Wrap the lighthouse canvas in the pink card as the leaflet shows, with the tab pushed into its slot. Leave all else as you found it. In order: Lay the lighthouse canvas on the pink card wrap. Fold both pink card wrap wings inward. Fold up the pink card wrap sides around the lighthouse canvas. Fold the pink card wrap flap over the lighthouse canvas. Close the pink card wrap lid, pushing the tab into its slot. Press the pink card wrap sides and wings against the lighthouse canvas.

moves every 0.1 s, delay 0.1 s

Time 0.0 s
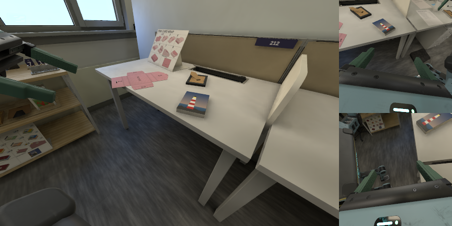C538 R558528264436567538558510581110e629550207 L447521306580554527527509404110e371561288

hold
R500497500 L500497500
R499491499e498493501 L499491499e495489494
R499483498e496486500 L499483498e493481490
R500477498501500500500e495480499 L499477498501500500500e493474488
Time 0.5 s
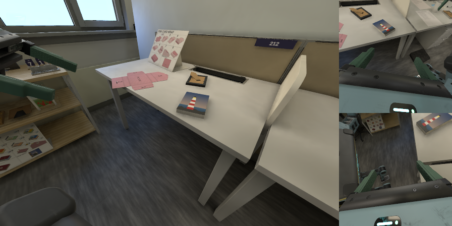C538 R558527264436567538558510581110e629551208 L448521306580554527527509404110e371561287

R500474500e495477500 L500473499e491469488
R500473500e495475501 L500473500e492468489
R500475500e496476499 L500476500e494472492
R500479501e497479498 L500479501e496477493
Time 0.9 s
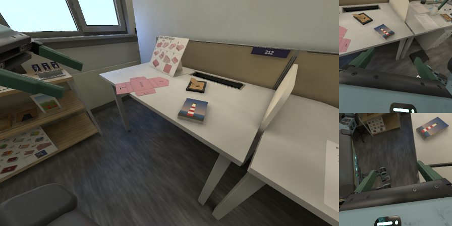C538 R560528267436566538558510581110e629553212 L449521310580554528527510404110e369560286

R500481501e497480497 L500481501e497479494
R500481500e497480497 L500481501e497478494
R500481500e497481498 L501481501e496478494
R500482501e497482499 L501482501e496478494
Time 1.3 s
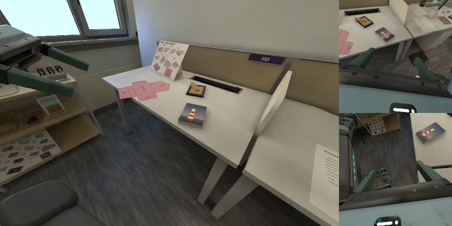C538 R561529270436566538558510581110e628552214 L450522313580554527527509404110e368558286

R501483501e497483499 L500483501e496479494
R501487501e497486497 L500486501e498484495
Re498491496 L500493501499500500500e499491496
R500499501 Le499498498
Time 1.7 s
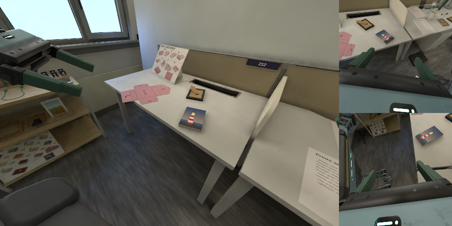C538 R563531273436566538558510581110e628555216 L452524316580554527527509404110e368559286

R500500501499500500500 L501501500
hold
hold
hold
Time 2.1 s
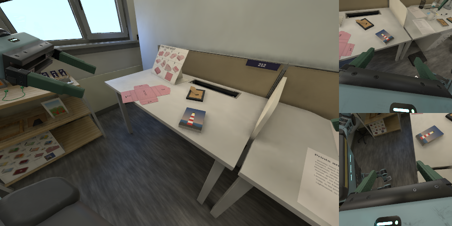C538 R563531274436567537558510581110e628555216 L452525316580554527527509404110e368559286

hold
R500500500 B500502499
B500504497
B500506496
L499500500 B500508495
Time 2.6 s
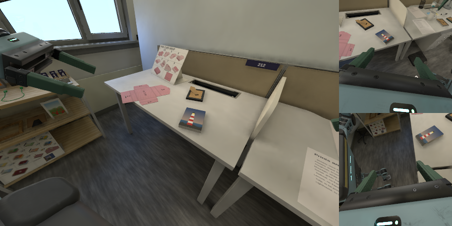C538 R563531274436567537558510581110e628555216 L452525316580554527527509404110e368559285

B500510494
B499512492
B499514491
B500515490
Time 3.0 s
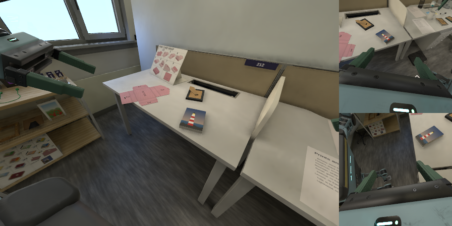C538 R563531274436567537558510581110e629555216 L452525316580554527527509404110e368559285

B500517489
B500519488
B499521487
B499522485
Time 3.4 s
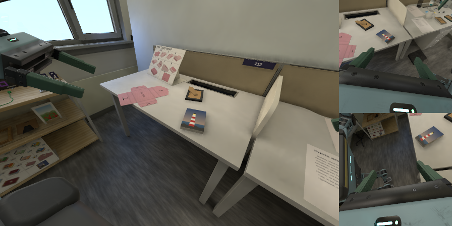C538 R563531274436567537558510581110e629555216 L452525316580554527527509404110e368559285

B500524484
B500525483
B500527483
B499528482
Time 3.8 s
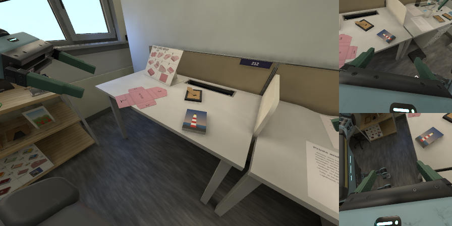C538 R563531274436567537558510581110e629555216 L452525316580554527527509404110e368559284

B499530481
R500500500 B500531480
B500532479
B500533478
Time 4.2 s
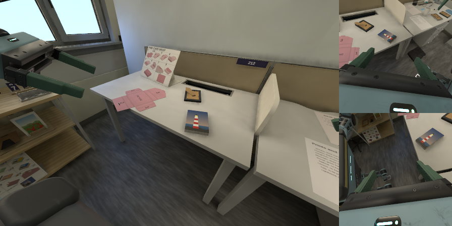C538 R563531274436567537558510581110e630555216 L452524316580554527527509404110e369559284

B499535477
B499536477
B500537476
B500537476
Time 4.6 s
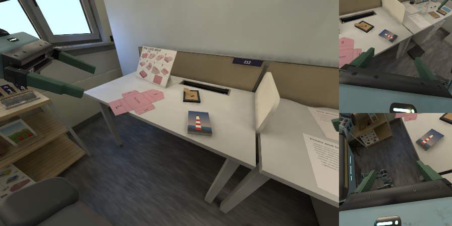C538 R563531274436567537558510581110e630555216 L452525316580554527527509404110e369559284

B500538475
B500539475
B499540474
B499540474
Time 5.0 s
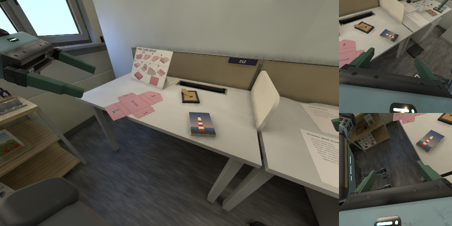C538 R563531274436567537558510581110e630555216 L452524316580554527527509404110e369559284

B500540473
B500540474
B500541473
B500542473
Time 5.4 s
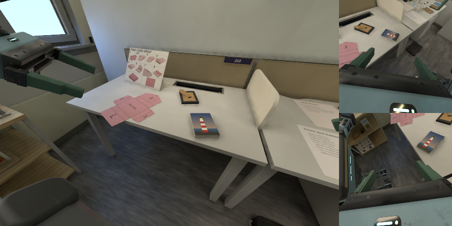C538 R563531274436567537558510581110e630555216 L452524316580554527527509404110e369559284

B500542473
B499541473
B499540473
B500540474
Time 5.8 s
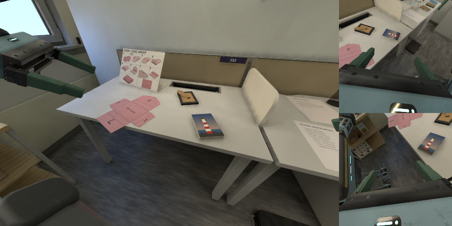C538 R563531274436567537558510581110e630555216 L452525316580554527527509404110e369559284

B500541474
B500541474
B499540474
B499539474
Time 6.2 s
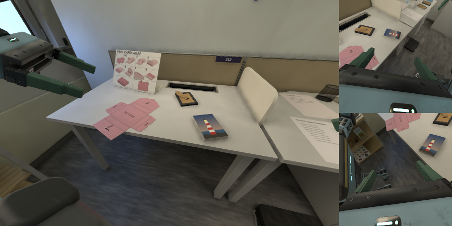C538 R563531274436567537558510581110e630555216 L452525316580554527527509404110e369559284

B500538475
B500538475
B500537476
B500536476
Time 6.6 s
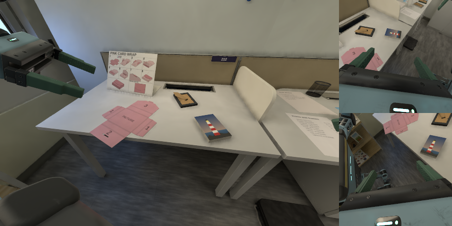C538 R563531274436567537558510581110e628555215 L452525316580554527527509404110e368559286

B499535477
B499534478
B500533479
B500532480
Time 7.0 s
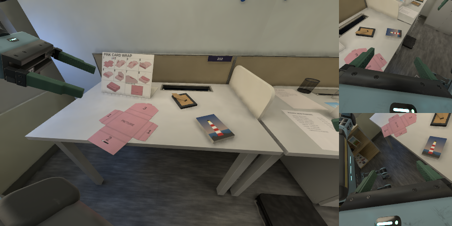C538 R563531274436567537558510581110e630555216 L452525316580554527527509404110e369559284

B499531480
B499529481
B500528482
B500527483
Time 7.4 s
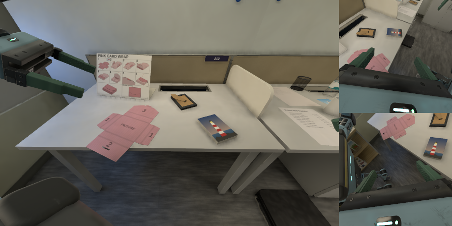C538 R563531274436567537558510581110e630555216 L452524316580554527527509404110e369559285

B500525483
B499523484
B499521486
B500520488
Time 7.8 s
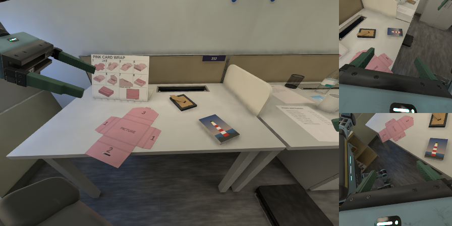C538 R563531274436567537558510581110e629555216 L452525316580554527527509404110e369559285

B500518488
B500516489
B499515490
B499513492
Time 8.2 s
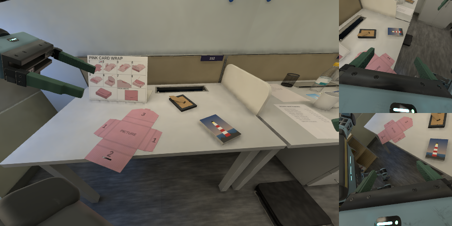C538 R563531274436567537558510581110e629555216 L452525316580554527527509404110e368559285

B500511493
B500509494
B500507495
B500505497
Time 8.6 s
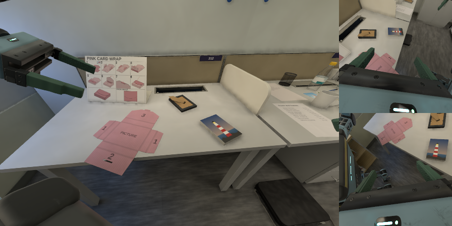C538 R563531274436567537558510581110e629555215 L452525316580554527527509404110e368559285

B500503498
hold
hold
hold
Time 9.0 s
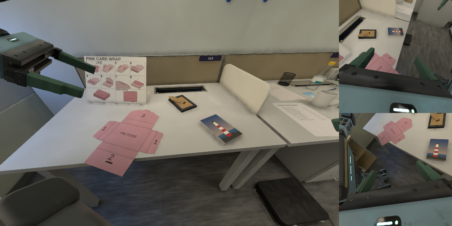C538 R563531274436567537558510581110e628555215 L452525316580554527527509404110e368559286

hold
hold
R501502502500500500492 L507505502498501499492
R502504504500500500485 L515510505494502498485
R504507507 L527518509490503497500
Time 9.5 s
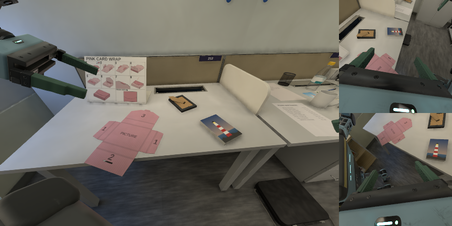C538 R563532274436567537558510581096e628555216 L454526316580554525526506404103e368559286

R505509509500500499490 L535522511488504497489e492475495
R504509508 L530519510490504497500e489464490
R503506505 L518512508493502497500e492472492
R502503504 L513509506495501498500e501490503
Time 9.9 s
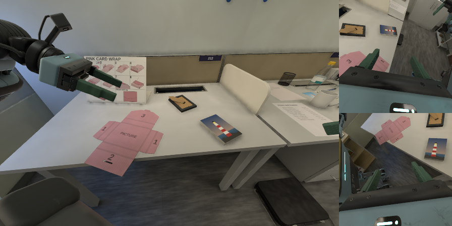C538 R565535277436567537558510581085e628557215 L465533320583554513521491403085e365549283

R502503504 L513508505496501498500e509504512
R502503504501500500500 L514507505496501499500e511514516
R502505504 L514509505495501499500
R502506505500500500486 L517511506494501499486
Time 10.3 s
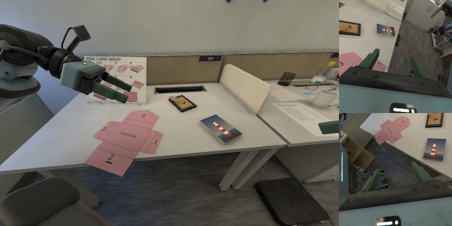C538 R566537279436567538558509581085e628558215 L472537323585553507518483403085e367549287

R505510510 L529516511492501499500
R508516516501500499470 L542522517489499500476
R510520521 L549523520489497502500
R511522523501500499481 L550522521490494504481
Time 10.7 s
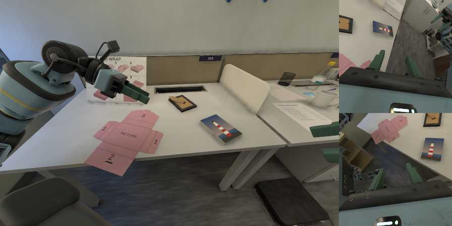C538 R568542284437568538558508581055e627560216 L486545328585553500518470406056e380560299

R512524524501500499500 L549522521492491505500
R513526525501500498479 L547524522493489507478
R514527526 L546527523495488508500
R514528527501500499483 L544528523497487509483
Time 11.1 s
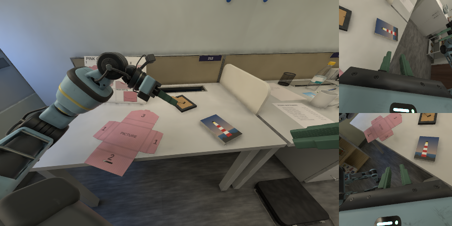C538 R573553295438568538557506582020e625565218 L507555338580560503533461414020e400565312

R515529529501500498500 L542531524499485510500
R515530531501500498494 L540533525501484511494
R516532533501500498500 L537536526504482511500
R517534534501500498500 L534537527507480511500
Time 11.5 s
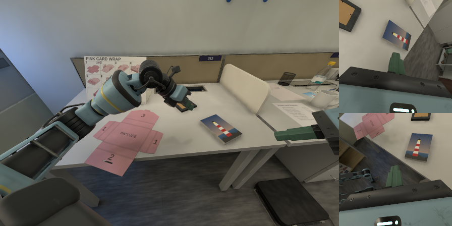C538 R580566307439569539557505582000e622569221 L525568348567571518556467424000e420565319

R518535535502500498500 L530536527509480511500
R518535535502500498500 L526534528511480510500
R517533533501500498500 L521530527513481508500
R515529530501500498500 L516524524514483507500
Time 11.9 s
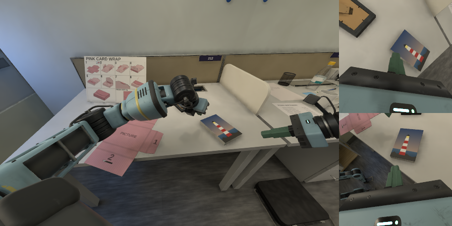C538 R587581322440570539556502583000e617572228 L538583359547576545579486441000e439566320

R511521523 L510517518511487505500
R507513514501501499500 L505510512508492503500
R503505506 L501505506504496502500
R501501502
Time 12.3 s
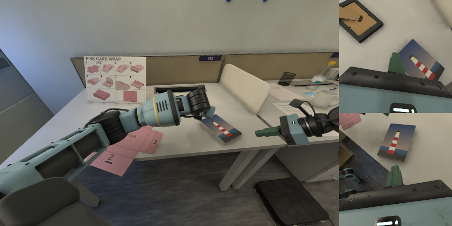C538 R592589330441571540556500583000e612572235 L543589366533571562588500453000e450567318

hold
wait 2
R500500500 L500500501
R498502501 L502501506
R496504503 L506503513
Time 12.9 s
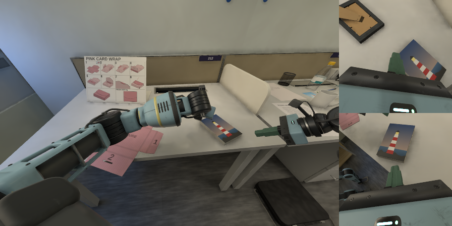C538 R592590330442571540557500582000e612572235 L543589367532571563589500454000e451567318

R492508505 L510505523500499500500
R490511507 L513507529
R490515507 L513510528
R492518506 L511513522
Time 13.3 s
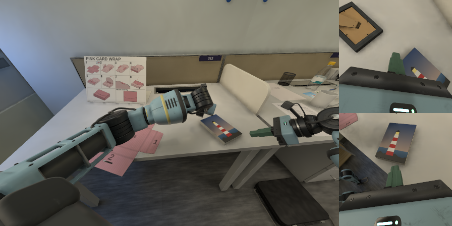C538 R589593332442571540557500582000e611573237 L547592375532571563589500455000e457565317

R494521504 L507518512
R497523503 L504521503
R499520502 L501520500
R500515501 L501515499
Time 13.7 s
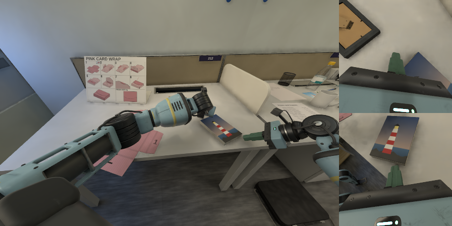C538 R586603334442571540557500582000e608577237 L550600381532571563589500455000e462567315

R500509500 L500510499
R500505500 L500506499
R500506500 L500505500
hold
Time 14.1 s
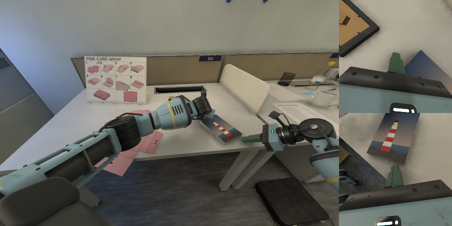C538 R586605335441570541557500582000e608578238 L550603381532570563589500455000e463569315

hold
R500504500 L500503500
R500502501 L500502499
R499500503 L501500498
R498498505 L502499495
R496498508499502500500 L503499492499500499500
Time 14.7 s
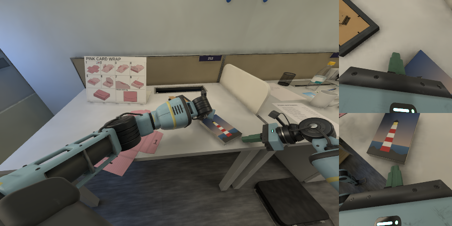C538 R586605335441571540557500582000e607578238 L550603380532571563589500455000e462569314

R496498508498504501500 L501499491499500498500
R497499506496509503500 L498499490498500496500
R499499504494513505500 L495499489497499495500
R499499503493515506500 L495499487496499494500
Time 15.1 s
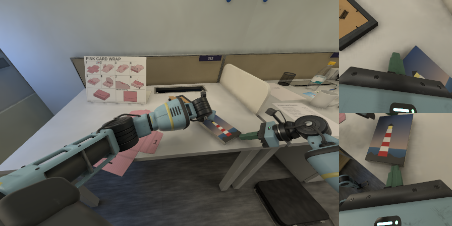C538 R585604338443571542564506576000e606577239 L550602376535571562589496455000e460570315

R499499503493516506500 L496499486496500493500
R499499503493517506500 L496499485496500493500
R500499502493517507500 L495500486495500493500
R500499501494517507500 L496500486495500493500
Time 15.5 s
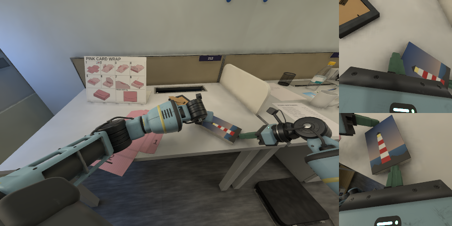C538 R585604339449571548580519557000e607579238 L547602371541571558589485456000e453574315

R499499501494517507500 L496500486495500494500
R499499501494517508500 L495499486494500494500e486503501
R498500502494516508500 L495499487494500494500
R498500503494516508500 L496499487495500494500
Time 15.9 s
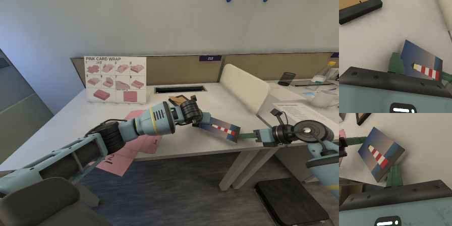C538 R586604339454571554589532533000e608580235 L545602365547571552587473459000e447576315

R498500504494517507500 L496499487495501494500
R498500506496516506500 L497499486495504495500
R499500507497515505500 L498499486496507496500
R499500507498512503500 L499498488498508497500
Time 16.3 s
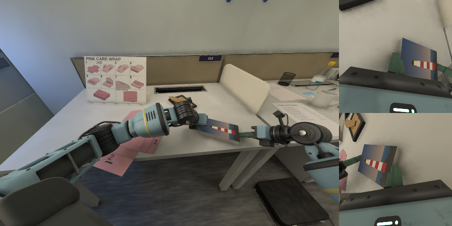C538 R586604341462571559590542508000e608582234 L542602360553571546584465458000e441579315

R498499506500508502500 L500499490499507498500
R497499504
hold
R497499501500500500500 L503499498
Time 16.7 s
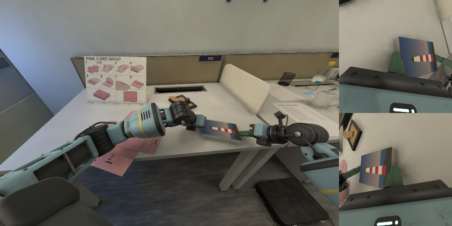C538 R587604343467571563590544498000e608582234 L541602357557571542580463453000e437579315

R497499501
hold
hold
R496497501 L503497499
R495495501 L503494499
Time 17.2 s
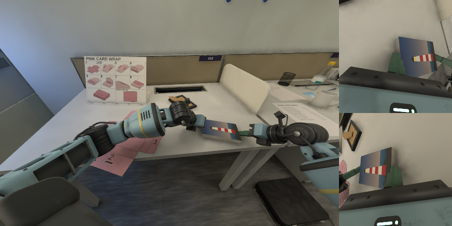C538 R587604343468571563590543497000e608582234 L541602357557571541580463453000e437579315

R492490500 L500489499500502500500
R486486498 L494486497
R474485495501501501500e496503502 L483485496500502499500
R463486493e494507502 L472487495500503499500
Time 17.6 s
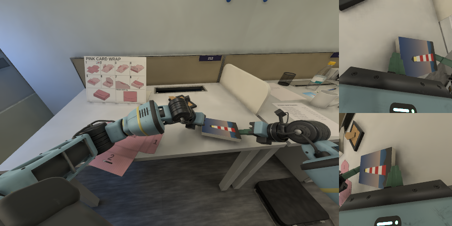C538 R585600342468571563590543497000e608581234 L539598357557571541580464452000e435578315

R454489491500502501500 L463489493499504499500
R449491489500502501500 L459491492499505499500
R448492488500502501500 L458492493500505499500
R448493488500502501500 L458493493500505499500
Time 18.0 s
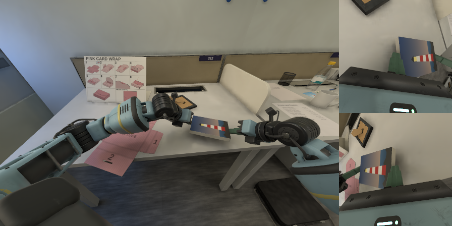C538 R568595339471571564590543493000e606584235 L523593355559571539578463449000e419576315

R448494489500503501500 L458494492499504499500e455488488
R448495489500503501500 L457494492499504499500
R447495488501502501500 L457495492500505499500
R448496488501502501500 L457496493500505499500
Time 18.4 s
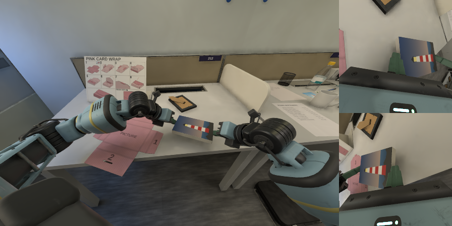C538 R551593334474571565589543488000e599587239 L507591352560571536576463446000e400571309

R450496489500502501500 L459496493499504499500
R454496490500502500500 L462496493499504499500
R464497493500502500500 L472497494
R475498495 L483499496500502499500
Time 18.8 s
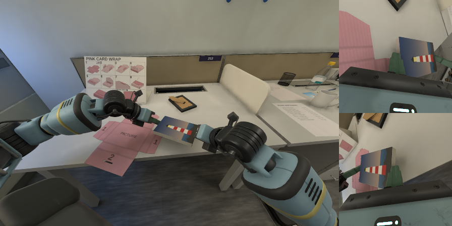C538 R528592329477571567589543484000e589589245 L486590349563571532572463441000e382564300

R486499498 L493499498
L500499499
hold
hold
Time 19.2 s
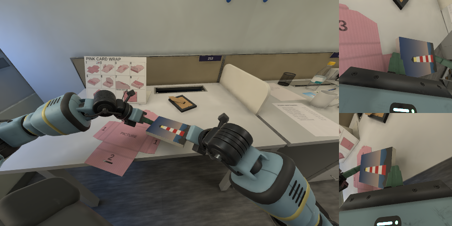C538 R522591328479571567589543483000e585590247 L480589349563571532572463441000e377561296

hold
B499501501
B499503501
B498505502
B497506503
B497507503
